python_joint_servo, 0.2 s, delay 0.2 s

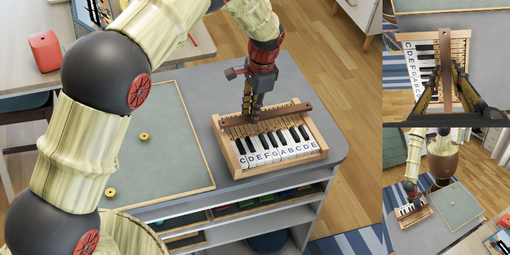R joints 32 41 30 68 1 41 40, 604 -358 822, 0 1 -100, 96 29 0, 25. Torso joints 252. Base. Camera -278 -196 1754, 66 1 -75, 2 -100 1
arm.servo_j([0.564, 0.714, 0.531, 1.188, 0.018, 0.709, 0.703])
arm.gripper.move(0.025)
torso.move(0.252)
base.move(0.000, 0.000, 0.000)

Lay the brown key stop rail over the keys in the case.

arm.servo_j([0.562, 0.723, 0.531, 1.182, 0.017, 0.707, 0.705])
arm.gripper.move(0.000)
